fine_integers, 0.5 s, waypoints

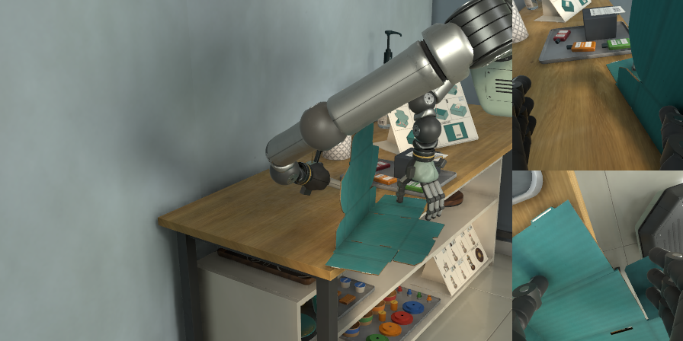R 398 -220 762, 10 -2 -99, -97 22 -10, 103, tips 0 -61 145, 23 59 147, 0 59 147, -23 59 147. L 567 -55 855, -7 -92 -39, -98 13 -14, 126, tips 0 75 145, 23 -74 147, 0 -74 147, -23 -74 147. Base. Camera -365 1400 1473, 61 -73 -32, -77 -63 -4
39776,-22029,76201,-19189,23995,-1175,10284,0,-6143,14526,2303,5917,14703,0,5911,14691,-2303,5921,14673,56715,-5476,85463,13267,-16685,10376,12610,0,7495,14541,2303,-7388,14684,0,-7389,14684,-2303,-7389,14684,0,0,0

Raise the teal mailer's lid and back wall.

39754,-22114,74935,-19534,24320,-391,10103,0,-5900,14689,2303,5953,14697,0,5947,14685,-2303,5815,14701,53833,-7596,85128,13071,-18648,10497,12610,0,7682,14449,2303,-7366,14700,0,-7366,14700,-2303,-7366,14700,-15,-6,-1
